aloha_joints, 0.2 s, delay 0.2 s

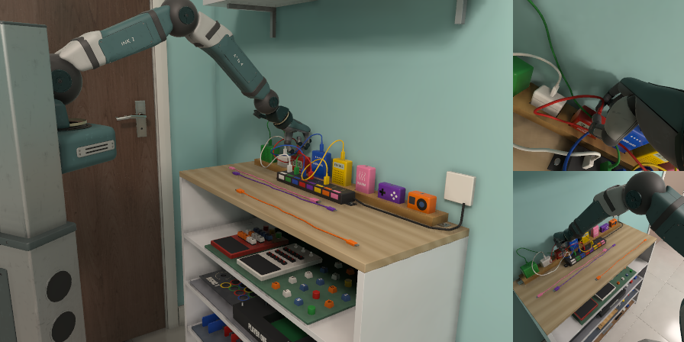R joints 31 57 78 -3 10, 700 -363 82, 22 -1 -98, 77 -62 18, 1, tips 17 35 107, 19 57 109, 7 45 62. Torso joints 712. Base. Camera -671 -816 376, 89 39 -24, 41 -91 1
[0.544, 1.002, 1.353, -0.046, 0.166, 0.02, 0.017, 0.035, 0.107, 0.019, 0.057, 0.109, 0.007, 0.045, 0.062, 0.712, 0.000, 0.000, 0.000]

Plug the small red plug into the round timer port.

[0.549, 1.006, 1.348, -0.036, 0.171, 0.00, 0.019, 0.049, 0.099, 0.021, 0.043, 0.101, 0.007, 0.045, 0.062, 0.712, 0.000, 0.000, 0.000]
